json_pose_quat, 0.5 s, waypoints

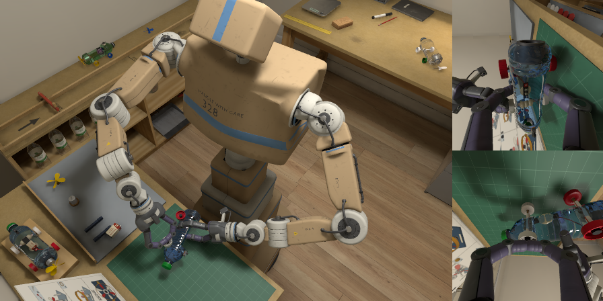R 469 33 88, 7 50 -86, -99 13 0, 0, tips 0 -7 127, 0 4 127. L 404 40 56, 42 -87 -28, -9 27 -96, 45, tips 0 33 146, 0 -28 146. Base. Camera 710 410 1087, -50 -34 -79, -56 83 0
{"right": {"position": [0.469, 0.033, 0.088], "rotation": [0.199, -0.635, 0.726, 0.172], "gripper": 0.000, "thumb": [0.000, -0.007, 0.127], "index": [0.000, 0.004, 0.127]}, "left": {"position": [0.404, 0.040, 0.056], "rotation": [0.142, -0.166, 0.783, -0.583], "gripper": 0.045, "thumb": [0.000, 0.033, 0.146], "index": [0.000, -0.028, 0.146]}, "base": [0.000, 0.000, 0.000]}

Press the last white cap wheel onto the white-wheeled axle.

{"right": {"position": [0.469, 0.032, 0.083], "rotation": [0.194, -0.635, 0.728, 0.171], "thumb": [0.000, 0.011, 0.114], "index": [0.000, -0.024, 0.105]}, "left": {"position": [0.405, 0.040, 0.056], "gripper": 0.030, "thumb": [0.000, 0.016, 0.142], "index": [0.000, -0.005, 0.139]}}
